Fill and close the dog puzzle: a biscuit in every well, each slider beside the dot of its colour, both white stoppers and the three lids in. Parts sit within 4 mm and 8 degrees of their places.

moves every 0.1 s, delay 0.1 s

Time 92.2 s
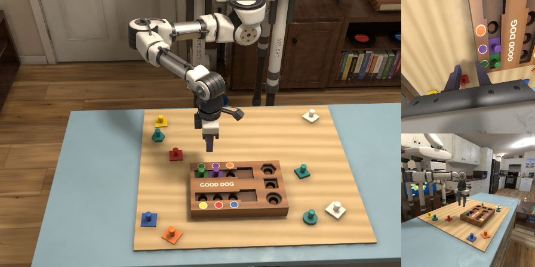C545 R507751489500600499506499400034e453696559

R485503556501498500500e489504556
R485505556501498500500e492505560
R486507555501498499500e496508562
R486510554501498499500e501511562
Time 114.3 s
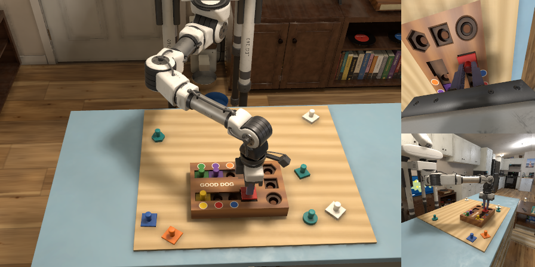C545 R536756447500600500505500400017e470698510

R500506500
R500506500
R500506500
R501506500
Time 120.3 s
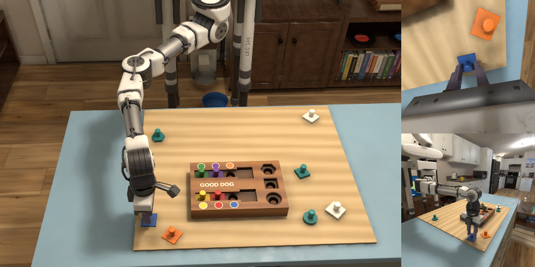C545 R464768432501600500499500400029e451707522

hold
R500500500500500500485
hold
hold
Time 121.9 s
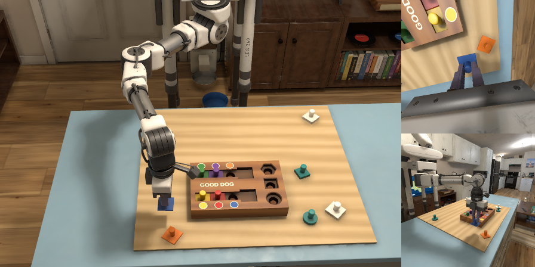C545 R479752435500600500500500400017e452698522

R555494510500499500500e512495492
R555496511500499500500e514498490
R555497511e516497490
R555499511500499499500e519499487
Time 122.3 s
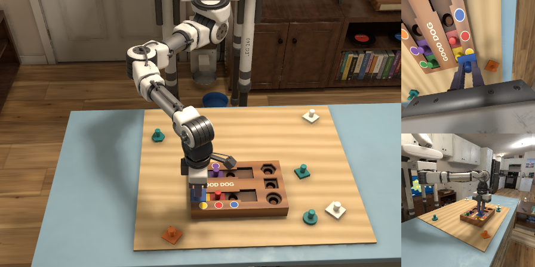C545 R502748440500600500502500400017e457696518

R555500510500498499500e521499487
R553503510e522500487
R546509509500499500500e521503488
R537515507e518506490
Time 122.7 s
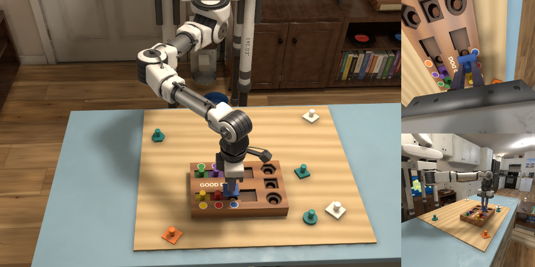C545 R525748445500600500503500400017e466695513

R523516504500499500500
R510514502
R503509501
hold
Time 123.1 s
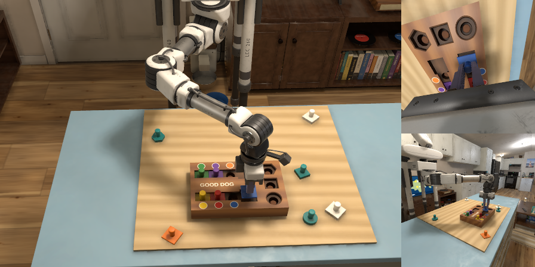C545 R536754447500600500505500400017e471698510

hold
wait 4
R499501500
R499503500
R500505500
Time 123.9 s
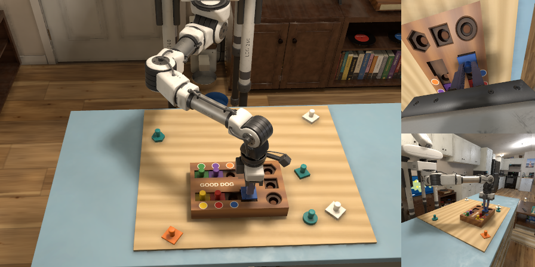C545 R536755447500600500505500400017e471698510

R500506500
R500506500
R500506500
R500506500
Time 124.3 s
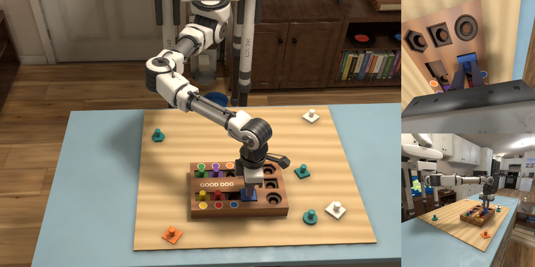C545 R536758447500600500505500400017e470700510

R500506500
R500506500
R500506500
R500505500
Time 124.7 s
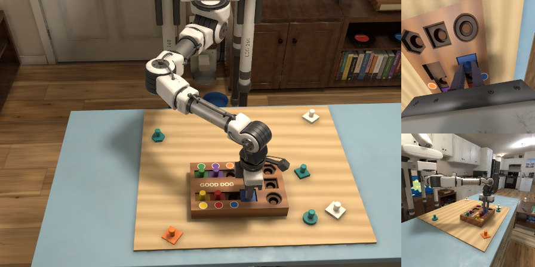C545 R536760447500600500505500400017e470701510

R500500500
hold
hold
hold
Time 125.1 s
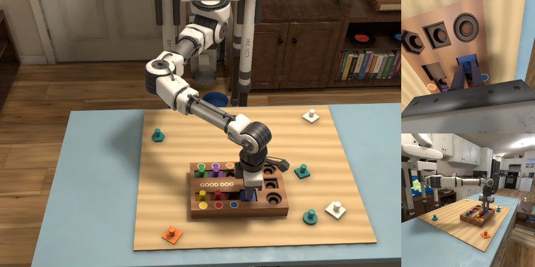C545 R536761447500600500505500400017e470702510

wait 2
R495500500
R489500499
R482500499
R478500499
R479500499
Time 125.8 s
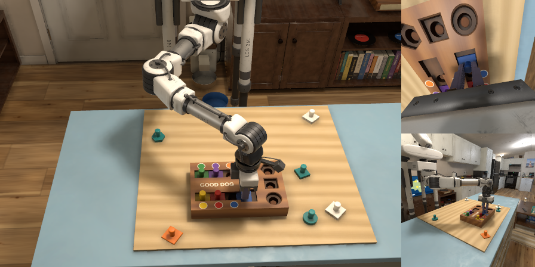C545 R532761447500600500505500400017e468702511

R484500499
R491500500
R496500500500500500510
R499500500500500500507
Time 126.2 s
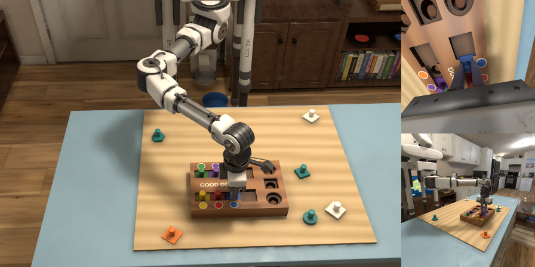C545 R525761446500600500505500400017e463703514

hold
hold
hold
hold
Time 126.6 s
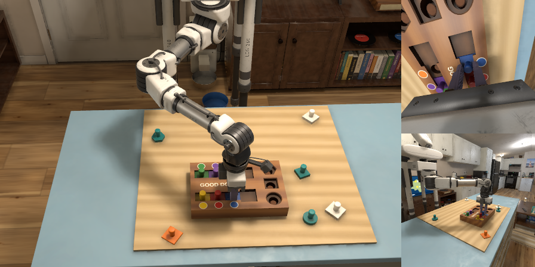C545 R525761446500600500505500400024e463703514

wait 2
R499487500e501490500
R498474499500501500510e501484501
R490468494500504500500e501484501
R480472488500508500500e500485502
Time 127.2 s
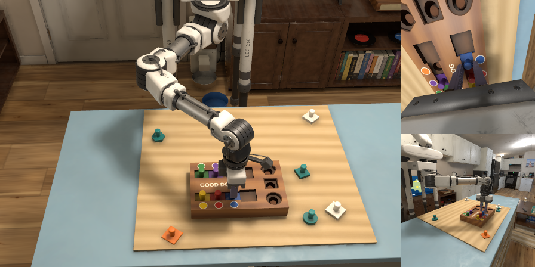C545 R524755446500600500504500400024e463699514

R469481481500511500500
R462490477500513500500
R459497475500514500500
R458501475500514500500
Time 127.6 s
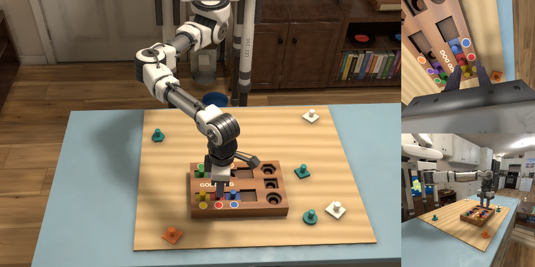C545 R512747439500600500489500401034e463695515

R458504475500514500500e505500497
R459507475500514500500
R460512475500513501500
R463518477500513501500
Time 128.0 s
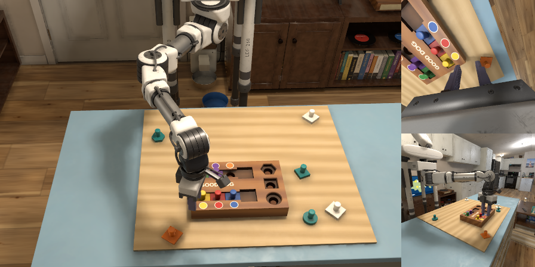C545 R495748428501600501469501405034e465696513

R470524482499514501500
R479526487499513500500
R489523492499510500500
R496517496500506500500
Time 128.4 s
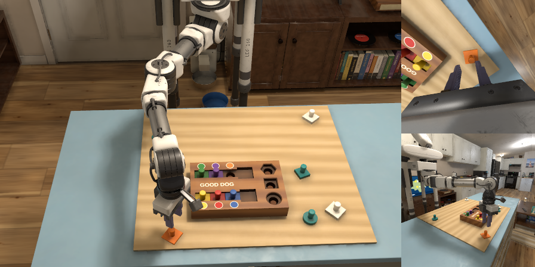C545 R482757420500600501451501413034e471702510

R499509499
hold
hold
hold
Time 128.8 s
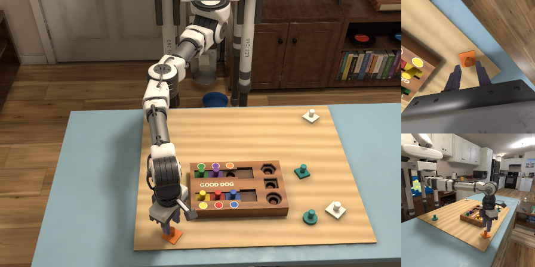C545 R481762419500600501447501415034e472705509

R500500500
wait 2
R500507500
R500514500500500500495
R499516501
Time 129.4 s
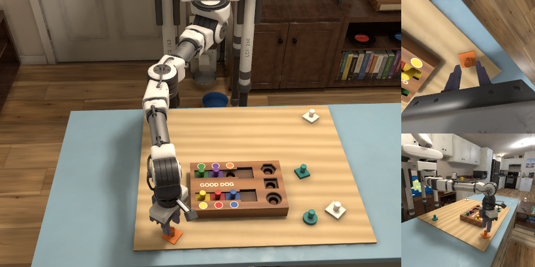C545 R481764419500600500447501415034e472705509

R499514501
R500509500
R500504499
R500501500
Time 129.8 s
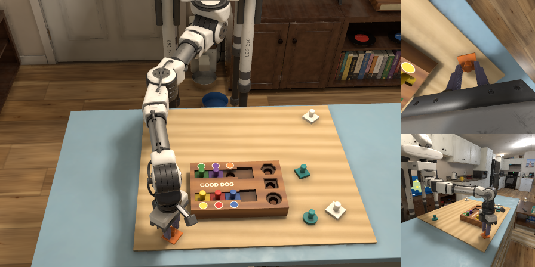C545 R481769419500600501447501415029e471708509

hold
hold
R500500500500500500485
hold
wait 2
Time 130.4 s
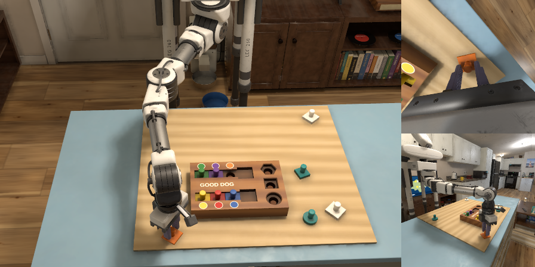C545 R481769420500600501447501415029e471708509

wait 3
R500500500500500500495
hold
hold
R501487500500500500490e500491501
R503474502e497484503
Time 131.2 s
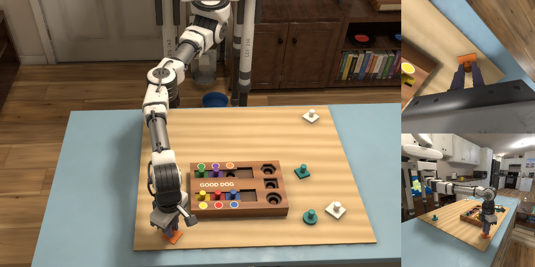C545 R481769420500600500447501415017e471708509

R509465509500497500500e490480505
R517465516500493500500e483480510
R527469524500490500500e479481512
R535476531500489500500
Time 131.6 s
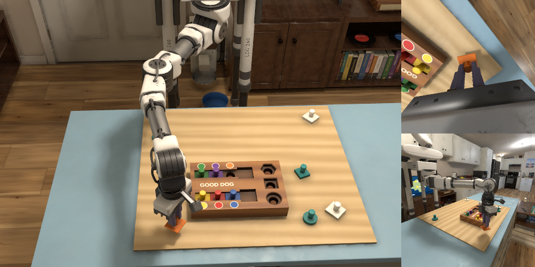C545 R485756423500600500451500413017e467701512

R539484535501488500500
R541491536501488500500
R542496536501488500500e489494509
R542498537501488500500e492494507
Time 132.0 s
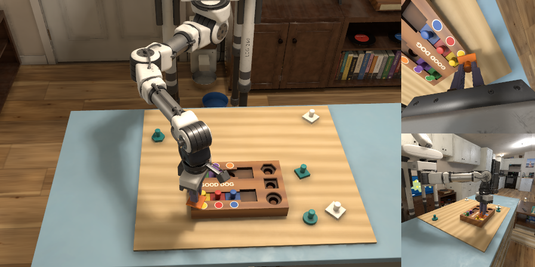C545 R500748437500600500466500406017e459696517

R542500537501488499500e495497504
R542502537501488499500e498501501
R542504536500488499500e501501499
R542506535500488500500e504502497
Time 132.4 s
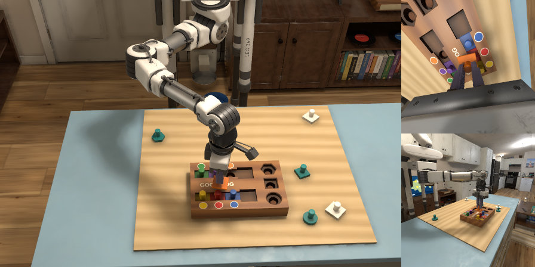C545 R517748452500600500483500401017e456695519

R537510532501489500500e506504495
R530513526501489500500e506505495
R519514516500492500500
R510512508500495499500
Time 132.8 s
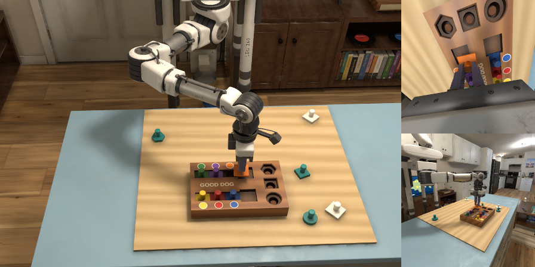C545 R532752466500600500500500400017e458696518

R504507503
R501503501500499500500
hold
hold
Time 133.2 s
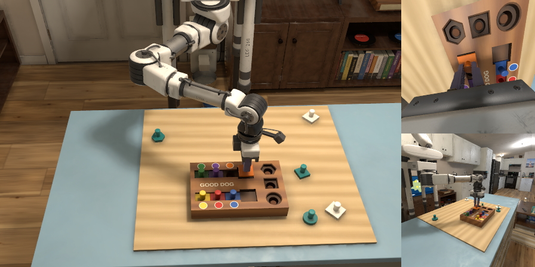C545 R535755468500600500504500400017e458698517

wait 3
R499501500
R499503501
R499505501
R500506500
